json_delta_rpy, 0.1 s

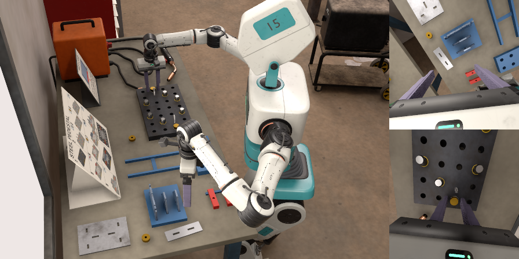R 582 -385 40, 0 0 -100, 95 33 0, 40. L 337 355 178, 0 0 -100, 0 -100 0, 128. Base. Camera 258 1327 1308, 5 -75 -66, -100 -8 2

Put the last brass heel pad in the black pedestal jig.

{"right": {"position": {"x": -1.2, "y": 0.0, "z": 3.0}}, "left": {"position": {"x": 2.9, "y": 0.9, "z": -1.1}, "rotation": {"roll": 0.0, "pitch": -0.5, "yaw": 0.0}}}
